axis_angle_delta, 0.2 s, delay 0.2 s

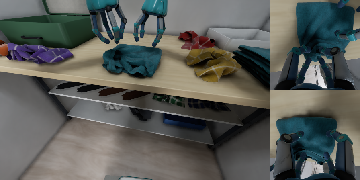R 579 -5 878, -1 17 -99, -85 -52 -8, 79, tips 0 -46 123, 47 0 123, 0 46 123, -46 0 123. L 510 110 896, 13 -15 -98, 54 -82 20, 33, tips 0 24 123, 23 0 123, 0 -23 123, -24 0 123. Base. Head 5 42. Camera 161 8 982, 74 7 -67, 9 -100 0

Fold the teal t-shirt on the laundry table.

right position: 0.7 0.1 -1.4; rotation: -0.15 -0.96 -0.21 0.4; gripper: 8.0; thumb: 0.0 0.0 0.0; index: 0.0 0.0 0.0; middle: 0.0 0.0 0.0; ring: 0.0 0.0 0.0
left position: 0.4 -0.3 -0.1; rotation: -0.98 -0.15 -0.10 0.4; gripper: 3.4; thumb: 0.0 0.0 0.0; index: 0.0 0.0 0.0; middle: 0.0 0.0 0.0; ring: 0.0 0.0 0.0
base: 0.0 0.0 0.0
head: -0.1 -0.1
